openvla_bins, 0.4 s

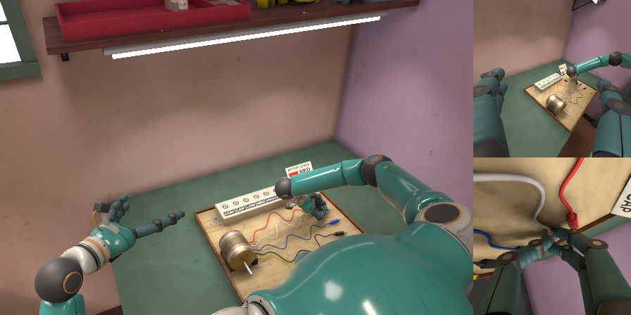R 319 195 1331, 68 40 62, -6 -81 59, 0, tips 0 -8 144, 12 11 148, -12 1 143. L -190 114 785, 43 -37 82, 90 12 -42, 126, tips 0 75 145, 12 -74 147, -12 -74 147. Base. Camera 951, 0 -82 -57

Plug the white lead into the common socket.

128 127 128 128 128 128 0 128 131 126 128 126 126 128 126 127 128 128 128 128 128 128 255 128 128 128 128 128 128 128 128 128 128 128 128
